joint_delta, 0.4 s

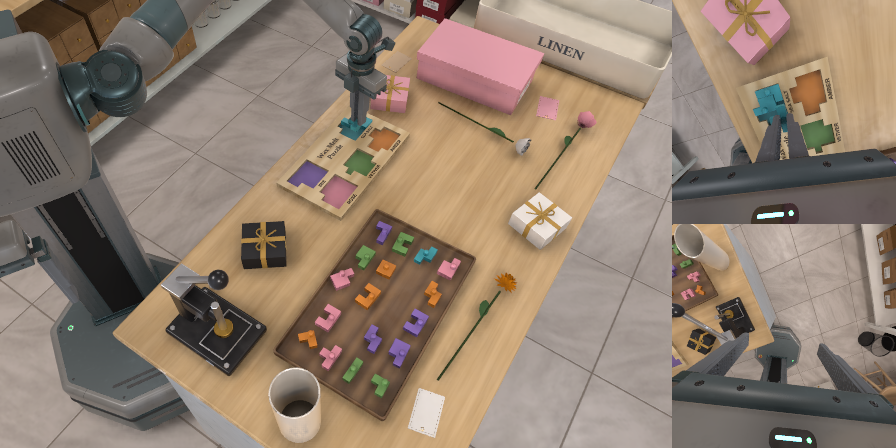R joints 119 15 -85 93 -61 100 -99, 521 2 401, 0 0 -100, 0 -100 0, 128. L joints 61 128 -94 101 104 -61 79, 103 782 76, 0 0 -100, 94 35 0, 12. Torso joints 765. Base. Camera 1048 244 1142, -51 25 -82, 45 89 0

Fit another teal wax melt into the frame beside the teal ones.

L503493478500491524524495 B500500500
